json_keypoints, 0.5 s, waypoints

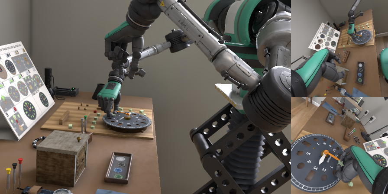R 447 -136 810, -6 5 -100, 36 93 3, 5, tips 18 32 107, 18 59 109, 7 45 63, -10 42 56, -22 41 51. L 401 231 1062, 0 0 -100, -57 82 0, 17, tips 15 -24 124, 15 -69 126, 7 -43 74, -10 -40 66, -21 -39 60. Base. Camera 386 1011 1206, -5 -97 -26, -99 3 10
{"right": {"points": [454.5, -141.9, 929.4, 442.7, -147.4, 809.5, 451.6, -124.2, 810.1], "thumb": [17.8, 32.4, 106.7], "index": [18.1, 59.2, 108.5], "middle": [6.6, 45.2, 62.6], "ring": [-9.8, 42.1, 56.5], "little": [-21.9, 41.2, 51.0]}, "left": {"points": [401.5, 231.0, 1181.8, 390.3, 245.9, 1061.8, 411.5, 215.2, 1061.8], "thumb": [15.2, -23.9, 124.1], "index": [15.4, -69.5, 125.8], "middle": [6.6, -43.0, 73.8], "ring": [-9.9, -40.1, 66.2], "little": [-21.2, -38.8, 59.8]}, "base": [0.0, 0.0, 0.000]}

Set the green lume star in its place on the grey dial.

{"right": {"points": [454.7, -141.7, 943.4, 441.2, -151.3, 823.4, 453.2, -120.2, 824.2], "thumb": [16.8, 26.5, 106.3], "index": [17.1, 66.6, 107.4], "middle": [6.6, 43.2, 69.7], "ring": [-9.8, 40.1, 62.5], "little": [-21.9, 40.2, 54.0]}, "left": {"points": [401.7, 231.0, 1181.8, 390.4, 246.1, 1061.8, 411.8, 215.1, 1061.8], "index": [15.3, -69.2, 125.7], "middle": [6.6, -43.1, 74.0], "ring": [-10.0, -41.1, 65.5], "little": [-21.0, -38.7, 59.8]}, "base": [0.2, -0.1, 0.001]}
